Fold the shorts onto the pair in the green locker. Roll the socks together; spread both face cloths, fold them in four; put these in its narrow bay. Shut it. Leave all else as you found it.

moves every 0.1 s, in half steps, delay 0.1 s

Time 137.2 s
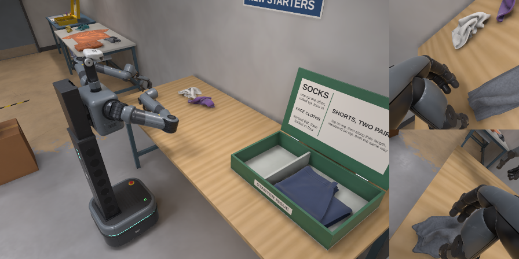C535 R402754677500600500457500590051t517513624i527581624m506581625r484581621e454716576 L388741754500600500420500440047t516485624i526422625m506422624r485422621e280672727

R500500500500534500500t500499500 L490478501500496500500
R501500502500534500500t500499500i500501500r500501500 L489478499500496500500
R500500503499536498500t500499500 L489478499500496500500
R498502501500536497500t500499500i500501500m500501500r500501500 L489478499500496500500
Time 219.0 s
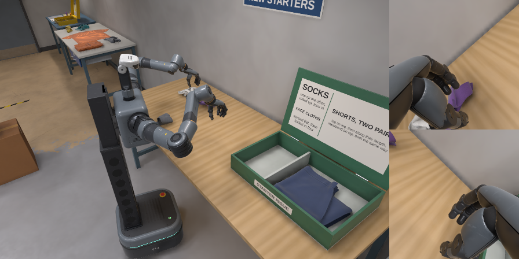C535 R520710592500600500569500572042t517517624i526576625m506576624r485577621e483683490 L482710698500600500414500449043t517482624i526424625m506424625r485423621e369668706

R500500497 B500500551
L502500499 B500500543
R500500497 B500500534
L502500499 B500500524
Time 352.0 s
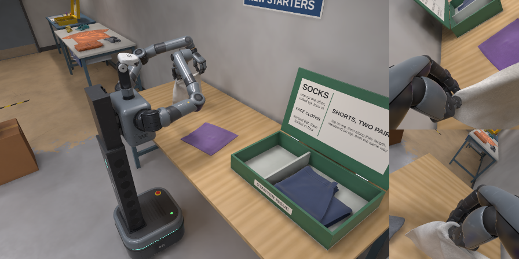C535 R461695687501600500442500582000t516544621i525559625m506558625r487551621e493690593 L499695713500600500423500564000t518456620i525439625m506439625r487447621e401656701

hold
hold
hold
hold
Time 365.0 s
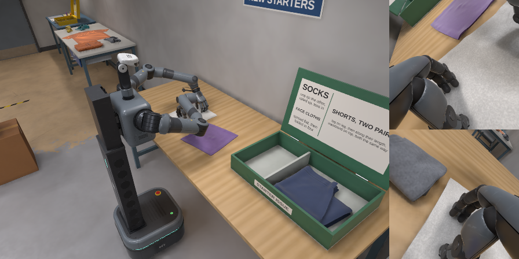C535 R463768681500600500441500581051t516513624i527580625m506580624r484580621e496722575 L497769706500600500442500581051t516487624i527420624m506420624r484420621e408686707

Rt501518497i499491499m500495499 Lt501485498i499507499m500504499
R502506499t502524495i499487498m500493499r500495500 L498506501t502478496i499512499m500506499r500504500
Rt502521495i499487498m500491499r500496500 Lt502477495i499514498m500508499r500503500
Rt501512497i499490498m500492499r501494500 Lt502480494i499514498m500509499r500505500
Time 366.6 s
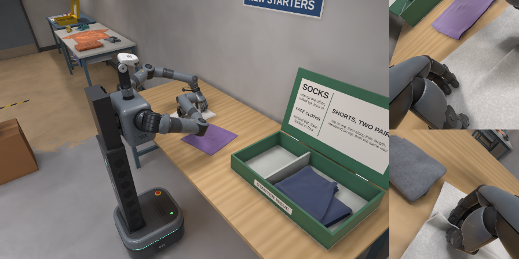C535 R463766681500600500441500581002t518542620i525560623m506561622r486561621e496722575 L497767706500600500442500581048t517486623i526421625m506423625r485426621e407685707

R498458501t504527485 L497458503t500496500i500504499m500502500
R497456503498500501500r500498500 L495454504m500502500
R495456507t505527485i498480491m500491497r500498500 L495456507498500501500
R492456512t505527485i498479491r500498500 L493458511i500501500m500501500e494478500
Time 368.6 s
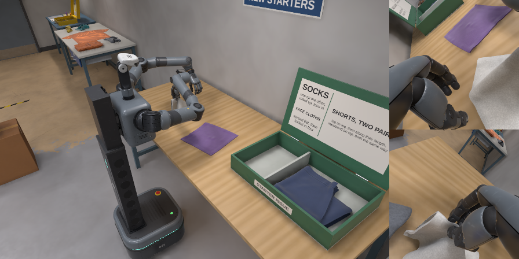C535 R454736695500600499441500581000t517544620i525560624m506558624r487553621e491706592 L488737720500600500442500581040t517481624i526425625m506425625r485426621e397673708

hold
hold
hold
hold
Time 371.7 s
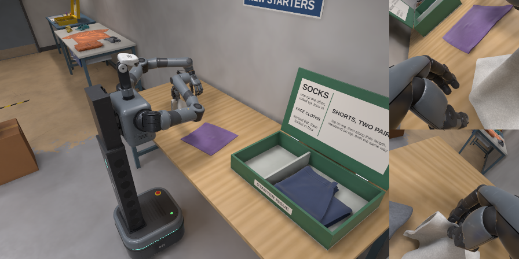C535 R455737694500600499441500581000t517544620i525560624m506558624r487553621e492707591 L489740717500600500444500583046t517484624i526422625m506422625r485423621e399675708

R504510492502502499500 L509528477500508500500
R504512492 L506530476500508500500t500503500i500498500m500498500r500498500
R505514490501502502500 L505530478500508500500
R505512490 L503532476500508500500t500501500i500499500
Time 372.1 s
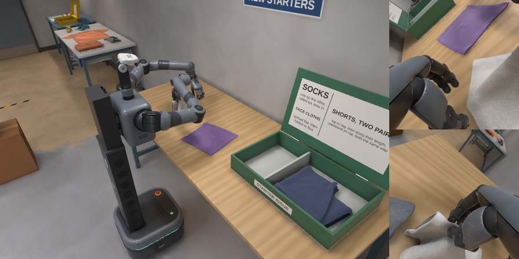C535 R456740693500600500442500582000t517544620i525560624m506558624r487553621e493709589 L491747712500600500449500586051t517487624i527420625m506419625r484420621e401678708

R505512490500504500500 L502532477500508500500e507504496
R505514490 L499532477500506500500
R505514490 L499528480500506500500
R502512493500502500500 L497524484500506500500
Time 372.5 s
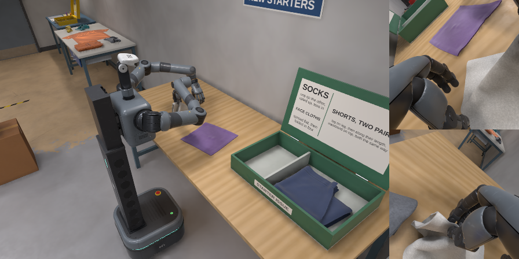C535 R457743691500600500444500583000t517544620i525560624m506558624r487553621e494711586 L491754707500600500454500589052t517488624i527419625m506419625r484419621e403679708

R502508496 L498516488
R502504496 L499512493500502500500
R502502496 L499508496
hold
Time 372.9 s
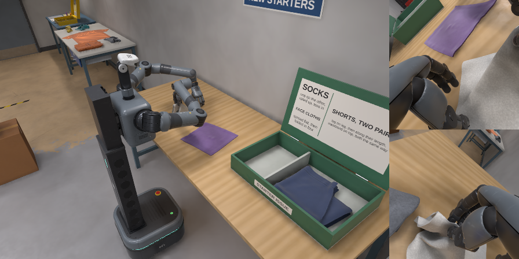C535 R457744690500600500445500583000t517544620i525560624m506558624r487553621e495712585 L491757705500600500456500590052t517488624i527419625m506419625r484419621e403680708

R500500500
hold
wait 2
L496500495500502500500t500501500i500499500m500498500r500498500
L492504491500504500500t500502500i500498500m500497500r500497500
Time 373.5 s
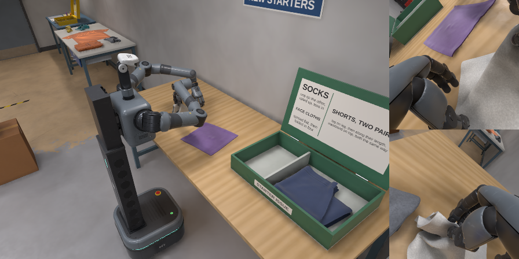C535 R458745690500600500445500583000t517544620i525560624m506558624r487553621e495712585 L491757705500600500456500590052t517488624i527419625m506419625r484419621e403680708

L488506486500506500500t500503500i500497500m500497500r500497500
L487510485500508500500
L488512486500510500500t500504500i500496500m500496500r500496500
L491516489500510500500t500502500i500498500m500498500r500498500
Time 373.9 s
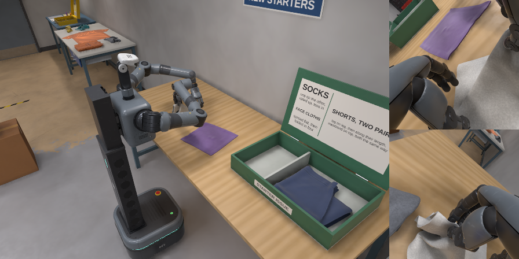C535 R457745690500600500445500583000t517544620i525560624m506558624r487553621e495712585 L489759702500600500461500592058t517490624i527416625m506416625r484416621e402681708

L492518494500506500500t500503500i500497500m500497500r500497500
L495522497
L497522500
L497520500e504504499
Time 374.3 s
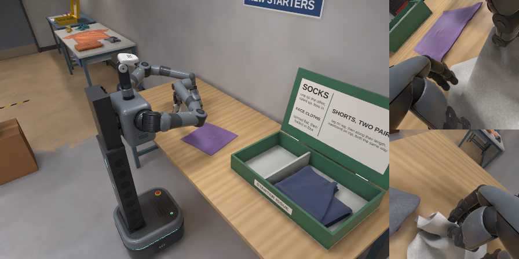C535 R457745690500600500445500583000t517544620i525560624m506558624r487553621e495712585 L487763701500600500464500593064t517493624i527413625m506413625r484413621e402683709

L498516501e504504499
Re503492500 L498512501e504502499
L500508500
L500504500
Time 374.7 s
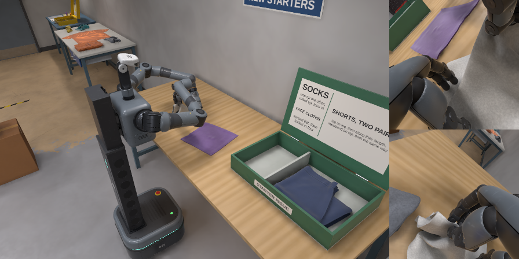C535 R458745690500600500445500583000t517544620i525560624m506558624r487553621e495711585 L487766701500600500464500593065t517493624i527413625m506413625r484413621e403683708

hold
hold
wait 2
L500502500
L500506500
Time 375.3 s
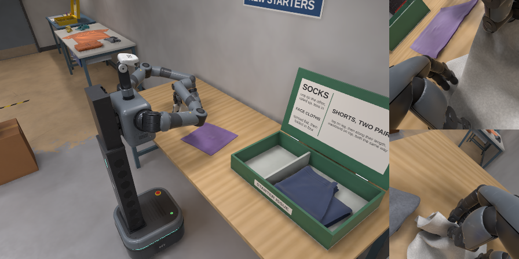C535 R458745690500600500445500583000t517544620i525560624m506558624r487553621e495711585 L487767701500600500464500593065t517493624i527413625m506413625r484413621e403684708

L500506500
L500506500
L500504500
L499504498
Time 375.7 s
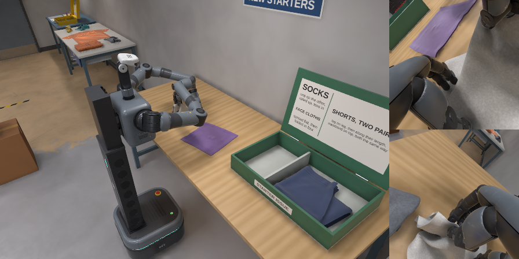C535 R458745690500600500445500583000t517544620i525560624m506558624r487553621e495711585 L487768701500600500464500593065t517493624i527413625m506413625r484413621e403684708

L499504498
L500504500t500499500i500501500r500504500
L500504500t501487500i499507500m500503500r501506500
Lt502475497i499514499m500507499
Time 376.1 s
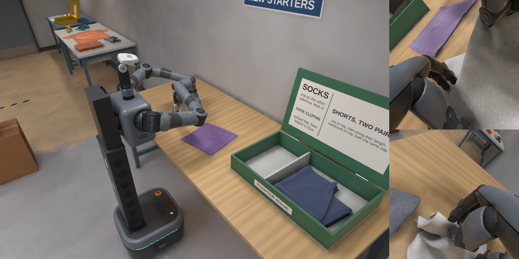C535 R457745689500600500445500583000t517544620i525560624m506558624r487553621e495711585 L487769701500600500464500593061t517491624i527414625m506413625r484416621e403685708

L500504500t502467494i499519498m500511498r500504500
Lt501478495i499515498m500511499r501507500
L498504501t500493499i499508499m500509500r501510500
L498504501t499504502m500506501r501511500
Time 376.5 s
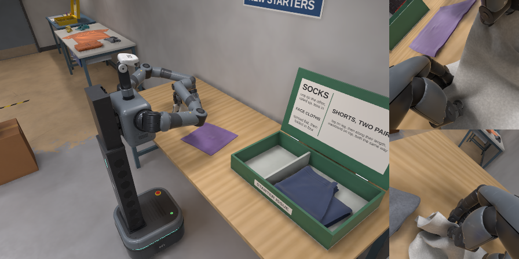C535 R457745689500600500445500583000t517544620i525560624m506558624r487553621e495711585 L487769701500600500464500593017t518462619i525433623m506426623r485424621e403685708

Lt499507503i500500501m500504501r501509500
L500504500t499507502r501506500
hold
Lt500505501i500498501r500501500
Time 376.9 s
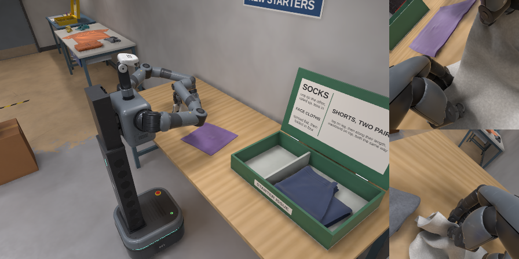C535 R457745689500600500445500583000t517544620i525560624m506558624r487553621e495711585 L487769701500600500464500593022t517469622i525434623m506429624r486434621e403685708

Lt500509501i501494501m500497500r500495500
Lt500514502i501489502m500493501r499489500
Lt500514501i501488501m500492501r499489500
Lt500512501i501489501m500492501r499492500
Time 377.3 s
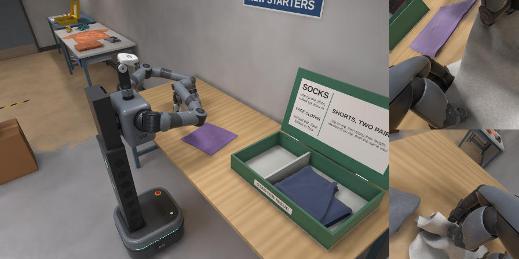C535 R457745689500600500445500583000t517544620i525560624m506558624r487553621e495711585 L487769701500600500464500593039t517481623i526427625m506424624r485424621e403685708

Lt500508500i501491500m500494500
L500506500t500506500i501493500
Lm500497501
Lt500495500i500503500m500503500r500504500
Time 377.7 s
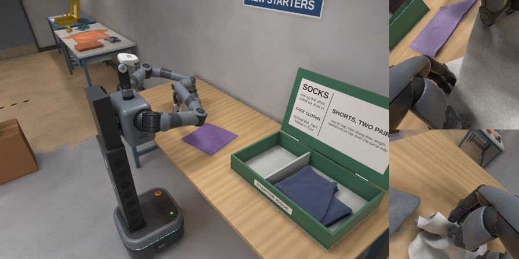C535 R457745689500600500445500583000t517544620i525560624m506558624r487553621e495711585 L487769701500600500464500593053t517488623i527419624m506420624r485421621e403685708

Lm500504500
Li500505500m500505500
Lt500494500i500503500m500501500r500503499
Lt501482497i499510499m500504499r500503500
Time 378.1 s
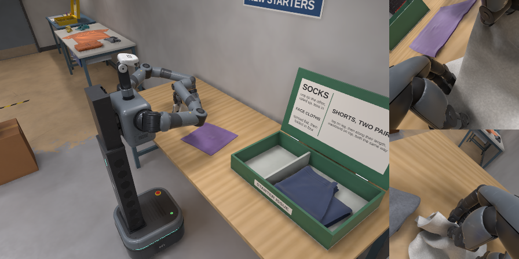C535 R457744689500600500445500583000t517544620i525560624m506558624r487553621e495711585 L487769701500600500464500593044t517483624i526422625m506424624r485425621e403685708

Lt502471492i499516497m500508498r500503500
Lt504464487i498522495m500512498r500504500
Lt503475490i499517495m500511498r501506500
Lt502485494i499513496m500510498r501507500
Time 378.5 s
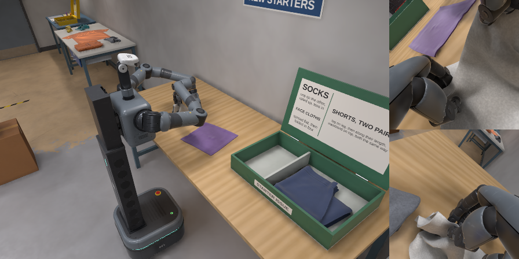C535 R458745689500600500445500583000t517544620i525560624m506558624r487553621e495711585 L487769701500600500464500593002t519454616i525438622m506434622r485430621e403685708

Lt501490496i499512497m500507499r501507500
L500504500t501494499i499510498m500505500r500506500
Lt500499501i499507499m500503501
Lt500503503i500505500r500504500
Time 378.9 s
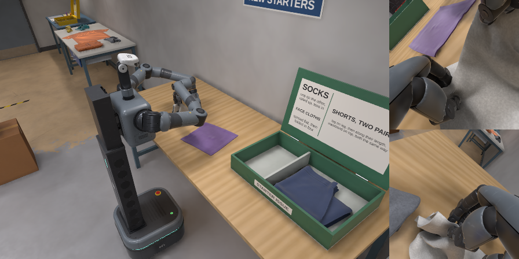C535 R457744689500600500445500583000t517544620i525560624m506558624r487553621e495711585 L487769701500600500464500593001t518455618i525438623m506437623r486438621e403685708

Lt499505503i500503500m500502501
Lt500503502i500503500m500502500r500503500
Lt500503501r500503500
Lt501494498i500506498m500503499
Lt502484494i499511496m500506498
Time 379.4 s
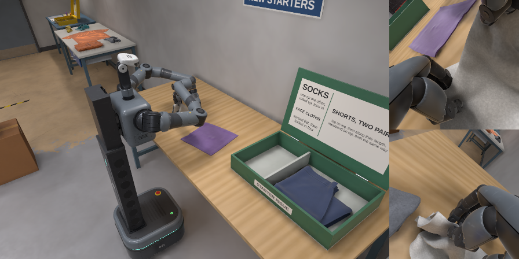C535 R457744689500600500445500583000t517544620i525560624m506558624r487553621e495711585 L487769701500600500464500593004t518460621i525441624m506440623r486442621e403685708

Lt504473487i499517493m500509497
Lt504471484i498519492m500510496r500501500
Lt504471483i498520491m500510496
Li498521491m500511496r500502500
Lt505471483
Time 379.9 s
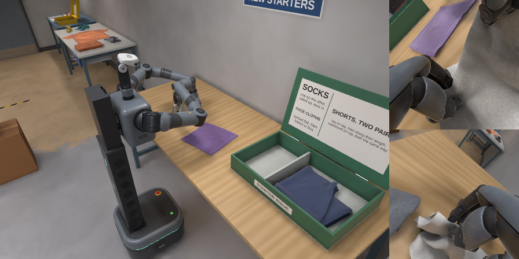C535 R457744689500600500445500583000t517544620i525560624m506558624r487553621e495711585 L487769701500600500464500593000t517457620i525442624m506441624r487445621e403685708

hold
Li498522491m500512495r500501500
Lt505470483r500501500
Lr500502500
Lt505469482i498522490m500512495
hold
L500502503
R501498502 L501494504
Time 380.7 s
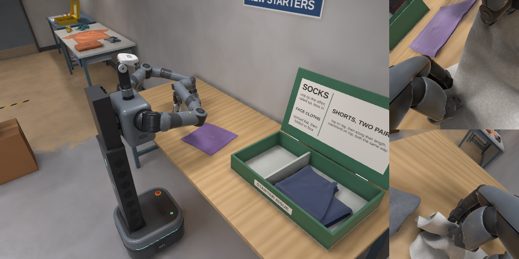C535 R457744689500600500445500583000t517544620i525560624m506558624r487553621e495711585 L487769701500600500464500593000t517457621i525442624m506442624r487447621e403685708

R500496503 L502484506500498500500
R500492503 L504470507500496500500
R500490503499498498500 L505462509502494499500m500512495
R498488504 L505460512502492499500
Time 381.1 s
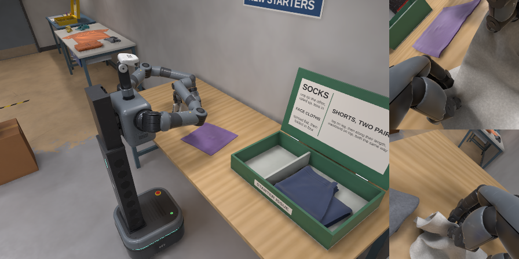C535 R458743690500600500444500583000t517544620i525560624m506558624r487553621e495710586 L488763703500600500462500592000t517457621i524442624m506442624r487447621e402683709

R498488504 L505462512500492500500
R500488506 L506462516500492500500e499480498
R498488507500498500500 L506464519501492502500
R497486505 L506464519501492502500i498522490
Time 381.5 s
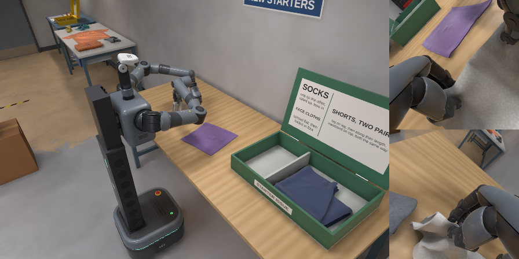C535 R457741691500600500443500582000t517544620i525560624m506558624r487553621e494709588 L489755706500600501456499590000t517457621i524442624m506442624r487447621e401679708

R495486507 L504466520500492500500
R495486510 L502466521499492498500m500513494r500501500
R495488510500498500500 L501466523500492500500t506468482
R496488508 L499466524500492500500
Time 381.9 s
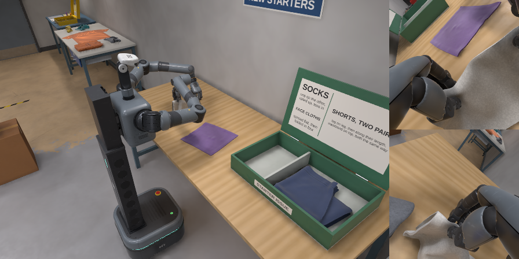C535 R456738693500600500443501582000t517544620i525560624m506558624r487553621e493707590 L489748711500600501451500587000t517457621i524442624m506442624r487448621e400677708

R496488508 L499468524500492500500
R495490510 L498470525500494500500i498523489
R493490511 L495470528500494500500
R493490511 L493470529500494500500e499486498
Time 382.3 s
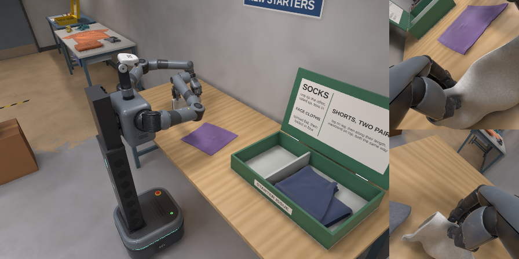C535 R455736695500600500442501582000t517544620i525560624m506558624r487553621e492705592 L489742716500600500446500584000t517457621i524442624m506442624r487448621e398675708

R493492511 L494474526500494500500
R494494508 L496480519
R497496505 L495488512
L498492510500498500500
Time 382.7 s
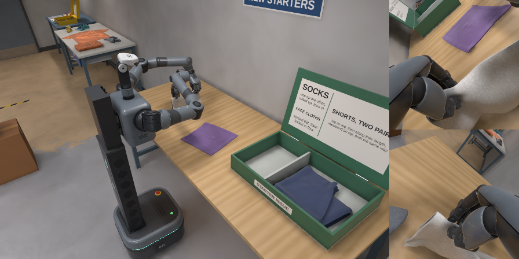C535 R454734697500600500442501582000t517544620i525560624m506558624r487553621e491704594 L488737721500600500444500583000t517457621i524442624m506442624r487448621e398674708

R500498503 L500496506
hold
L499498498
hold
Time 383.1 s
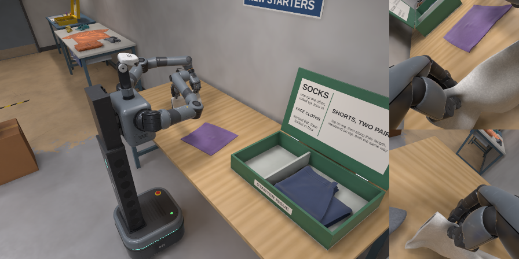C535 R454734698500600500442501582000t517544620i525560624m506558624r487553621e490704594 L488737722500600500443500582000t517457621i524442624m506442624r487448621e398674708

hold
R497506503501500502500 L501504507501500502500
R494514508 L503508513
R491524511503500503500 L506516519503500503500
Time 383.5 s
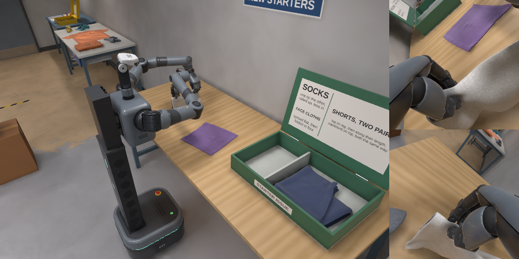C535 R453735698500600500442500582000t517544620i525560624m506558624r487553621e490705595 L488737723500600501443499582000t517457621i524442624m506442624r487448621e399674708

R492530509505500503500 L506524519504500505500
R497534500508500506500 L506530508508498506500
R505534490511500507500 L509530492510500505500
R510532481511500507500 L513528481511500507500
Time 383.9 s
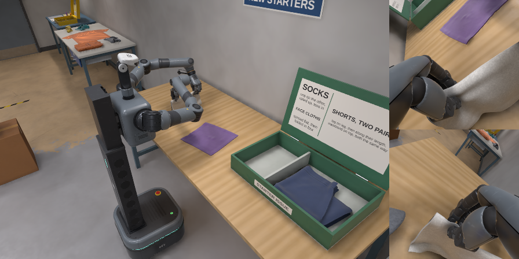C535 R453742699496600506443493582000t517544620i525560625m506558624r487553621e490711592 L489743725496600505443493582000t517457621i524442624m506442624r487448621e403676707

R513530476508500506500 L515528477511500507500t506468481
R515528474508500506500 L518528477510500505500e519494492
R516528476508500506500 L516528476510500505500e520496493
R516526473508500506500i498475489 L518524475510500505500e518498493
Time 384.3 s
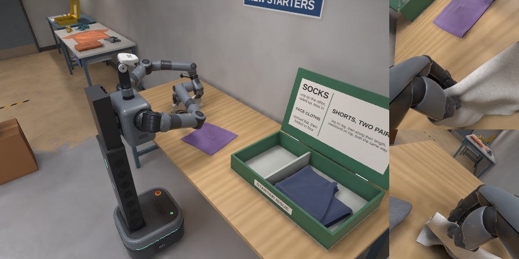C535 R456749694491599512443485581000t517544620i525560625m506558624r487553621e493718584 L492750720491599512444485581000t517457621i524442624m506442624r487448621e406676706

R516524473511500507500 L518524472510500505500
R518522472509500508500r500499500 L518522472510500505500
R520524470508500506500t506531482 L518522472509500508500
R518524472508500506500 L519522473508500506500
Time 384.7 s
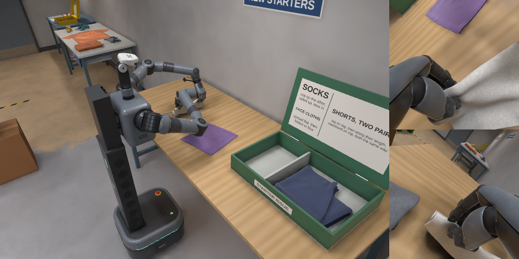C535 R460753688487597519444477580000t517544620i525560625m506558624r487553621e495724574 L496755715487597519444477580000t516457621i524442624m506442624r487448621e411676704

R518524472508500506500m500488494 L518522472510500505500
R518522472508500506500m500487494 L518520472510500505500
R518520469508500506500 L520518470508500506500
R518518469508500506500 L521518469508500506500e533498480
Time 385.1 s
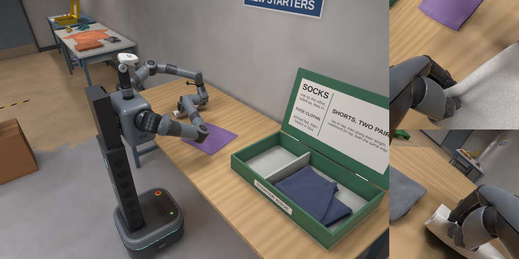C535 R463758683482595525445469578000t517545621i525560625m506558624r487553621e496730565 L500759709482595525446469578000t516457621i524442624m506442624r487448621e416677701

R521518469508500506500 L521516469510500505500
R521516469508500506500e504512458 L521514469510500505500
R520514468508500506500 L520514468508500506500
R520512468508500506500 L521512466508500506500
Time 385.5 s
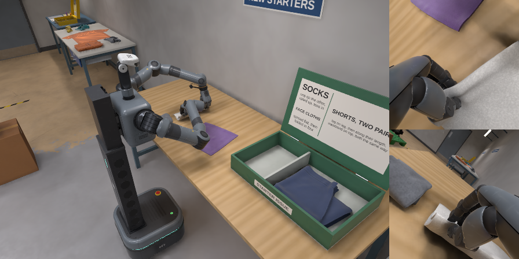C535 R468761676478592531447462576000t516545620i525560625m506558624r487553621e496733556 L504763702478592531447462576000t516457621i524442624m506442624r487448621e422677697

R520512468508500506500 L521510469510500505500
R516508476i498474488 L516506476508500504500
R510504484503500503500 L510504484
R505502490503500503500 L505502493501502502500
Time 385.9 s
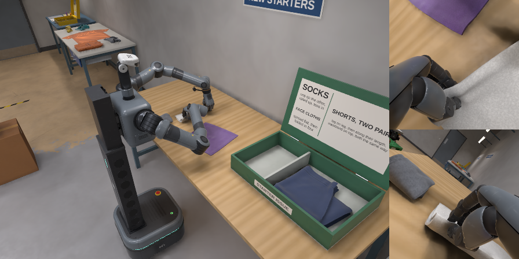C535 R471763671475590535448457574000t516545620i525560625m506558624r487553621e495735549 L507764697475590536448457574000t516457621i524443624m506442624r487448621e427678693

R503502495 L502502496
L502500496
hold
hold
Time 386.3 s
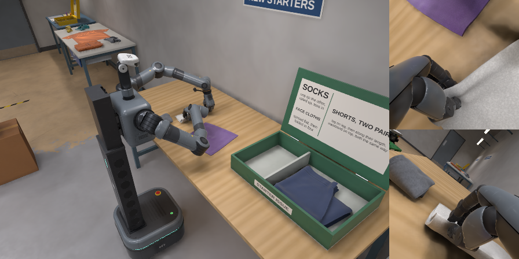C535 R472763670474590536449456574000t516545620i525560625m506558624r487553621e495735548 L508764696475590536449456574000t516457621i524443624m506442624r487448621e428678693

hold
R500498500502500499500t505527485i498477490m500488495 L500500500500498500500t505471484i498521491m500512495
Rt503513494i499486494m500494497r500503500 L502498499t503485493i499512495m500506497r500497500
R500496497t501491502i500501499m500504500r499511500 L503496497t501507501i500497500m500495500r499492499
R502496493t500489503i500500499m500502500r499507500 L505496493t500509502i500498500m500498500r499493500
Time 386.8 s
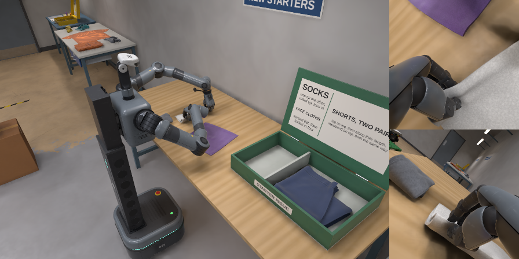C535 R472763670475590536448456573001t517543621i525560625m506560625r487556621e495735548 L508764696475590536448456574001t516459621i525442624m506441624r487445621e428678693

R505496490t500483503i501506500m500507500r499509500 L505496490t501515502i501492500m500493500r499491500
R508496488t500488502i500503500m500503500r500502500 L507496489t500511502i500495500m500497500r500496500
R511494485t500491500i501507500m500507500r499507500 L510494487t500509500i501492500m500493500r499492500e511492488
R511492483t500499500i500502500m500501500r500502500 L511492483t500502500i500498500m500498500r500496500
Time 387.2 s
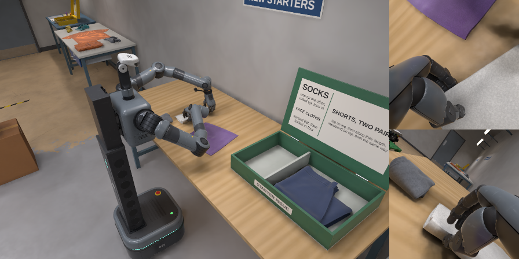C535 R473762668475590536448456573022t517527624i525565624m506565624r486564621e496735545 L509763694475590536448456574022t517473624i525435624m506435624r486436621e429677691

R514488480499498498500t500496500i501506500m500506500r499507500 L515488477t500506500i501494500m500493500r499492500
R515486477496498498500t500498500i500502500m500502500r500503500 L513484476497500497500t500502500i500497500m500497500r500497500
R515478477493500495500t500493500i501507500m500507500r499508500 L515478477493500495500t500507500i501492500m500492500r499492500
R513472478489500493500t500489500i501511500m500511500r499511500 L513474478489500493500t500511500i501489500m500489500r499489500
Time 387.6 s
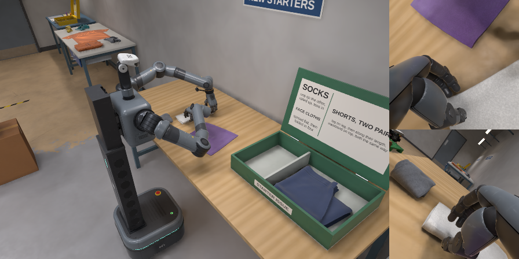C535 R476759663476591534447459574030t517523624i526570625m506570624r485571621e497732542 L513760689476591534448459575032t517477623i526429624m506429624r485429621e431676690

R514466480487500490500t500489500i501511500m500511500r499510500 L513468478487500490500
R514464480485500489500 L514464480485500489500
R513462481484500490500 L513464481485500489500
R511466483484500490500t500499500 L511468483485500489500
